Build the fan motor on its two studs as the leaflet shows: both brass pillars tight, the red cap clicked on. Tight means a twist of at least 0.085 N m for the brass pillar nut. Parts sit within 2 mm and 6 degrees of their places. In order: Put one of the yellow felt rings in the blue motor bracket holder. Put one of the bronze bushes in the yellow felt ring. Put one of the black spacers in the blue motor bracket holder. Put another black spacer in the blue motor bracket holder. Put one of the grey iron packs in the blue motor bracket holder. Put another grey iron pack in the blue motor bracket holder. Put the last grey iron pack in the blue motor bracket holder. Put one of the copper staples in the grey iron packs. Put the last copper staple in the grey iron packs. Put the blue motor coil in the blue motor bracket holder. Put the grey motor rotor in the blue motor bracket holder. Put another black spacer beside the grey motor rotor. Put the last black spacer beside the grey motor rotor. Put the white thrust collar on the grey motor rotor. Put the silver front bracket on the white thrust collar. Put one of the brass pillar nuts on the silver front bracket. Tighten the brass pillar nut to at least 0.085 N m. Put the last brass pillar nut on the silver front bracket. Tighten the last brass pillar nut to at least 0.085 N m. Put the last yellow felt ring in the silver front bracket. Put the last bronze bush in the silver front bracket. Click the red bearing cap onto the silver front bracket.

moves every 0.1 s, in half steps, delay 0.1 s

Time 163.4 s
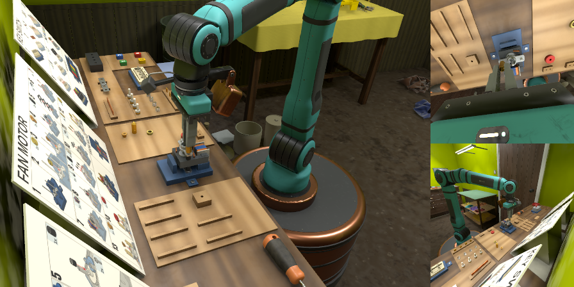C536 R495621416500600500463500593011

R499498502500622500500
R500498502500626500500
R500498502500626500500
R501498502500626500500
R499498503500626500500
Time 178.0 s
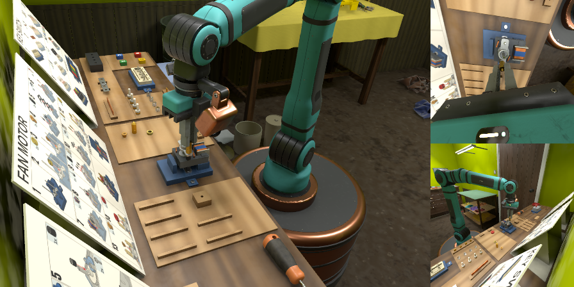C536 R494621416500600500577500564011

R501498503499628502500
R501498503499626502500
R500498502500626502500
R500498502500626500500
R500498502500626500500
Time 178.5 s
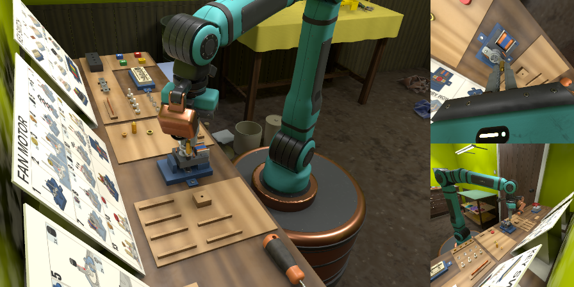C536 R495621416500600500595500469011

R499498503501626502500
R500498503501626502500
R500498503501628501500
R501498503502628501500
R499498502500626500500
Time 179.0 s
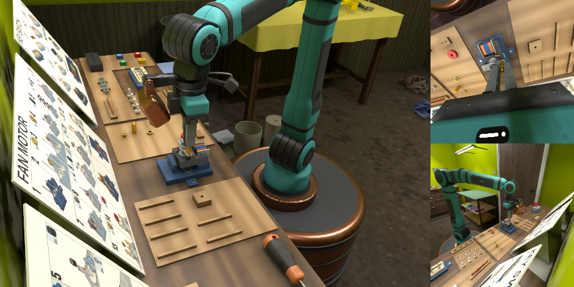C536 R495621416500600500524500403011

R500498502500626500500
R500498502500626500500
R499498502501626502500
R499498503501626502500
R500498503500628500500
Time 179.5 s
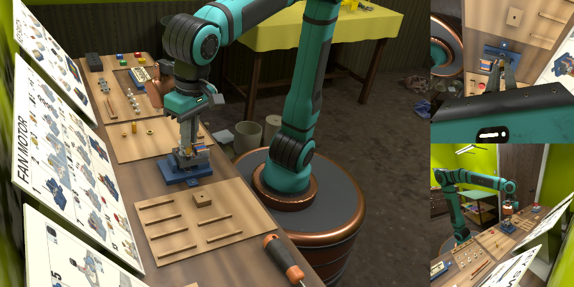C536 R495621416500600499431499427011

R500498503501628498500
R501498503501620498500
R499498502500582500500
hold
R500498504500510500500
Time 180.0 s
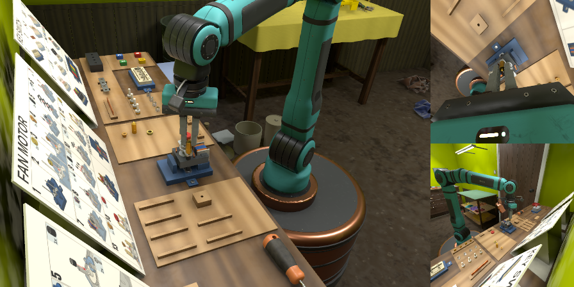C536 R495621416500600500400500504011

hold
hold
R500498502500498500514
R500498502500498500506
hold
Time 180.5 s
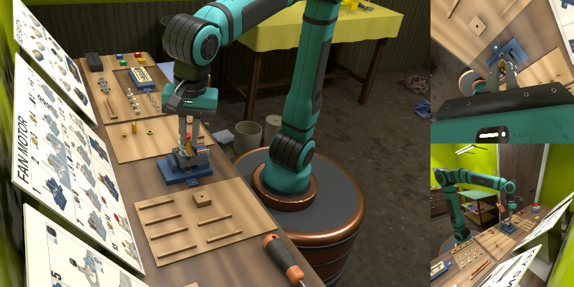C536 R494621416500600500400500506024

hold
R502496502500492500500
R502496502500456500500
R500496502500414500500
R500498502500384500500
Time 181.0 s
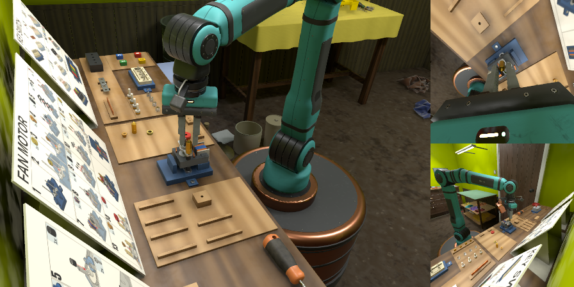C536 R494621416500600500401500490017

R502498502500374500500
R501498503500374500500
R501498503499374502500
R501498501499374501500
R501498502500374500500
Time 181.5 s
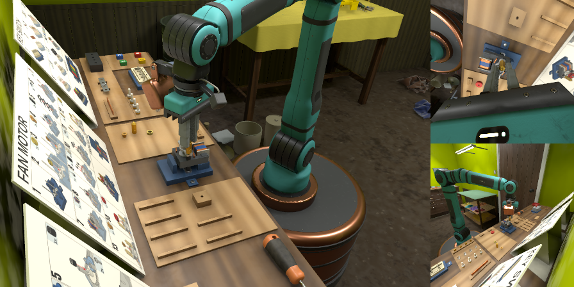C536 R494621416500600500453500412017

R501498502500374500500
R500498502500372500500
R502496502498372500500
R502496502498374500500
R501498503500374500500
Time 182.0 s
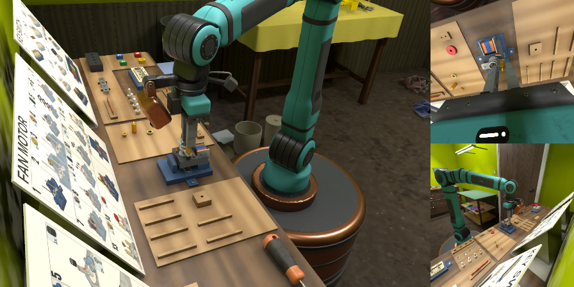C536 R494621416500600500550500414017

R500498503500374500500
R501498501500374500500
R501496502500374500500
R501498502500374500500
R500498502500372500500
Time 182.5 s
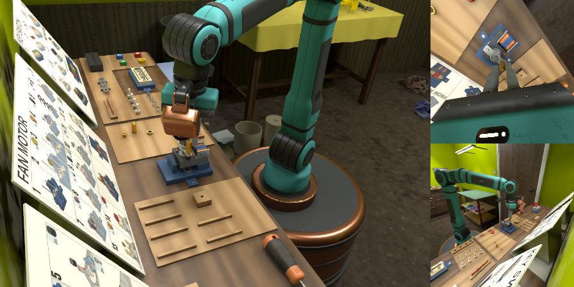C536 R494621416500600500600500496017

R502498502500372500500
R501496502500374500500
R501496503500374500500
R502498501501374498500
R501498502502374499500
